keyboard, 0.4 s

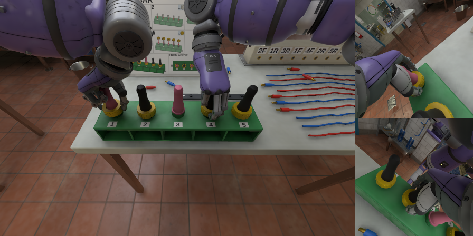R 92 270 269, 0 100 0, 18 0 -98, 45, tips 15 17 124, 24 76 126, 6 76 125, -10 43 56. L -178 269 271, -1 100 0, 99 1 -16, 44, tips 16 -17 124, 25 -75 125, 7 -77 125, -10 -43 56. Base. Head 0 50. Camera 1168, 0 77 64, 100 0 0

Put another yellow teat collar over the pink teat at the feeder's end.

R> r1 e40 x16 thumb 1 8 -2 index -1 -5 -1 middle 0 -4 -1 L> e40 x15 thumb 0 -8 -2 index -1 4 -1 middle -1 4 -1
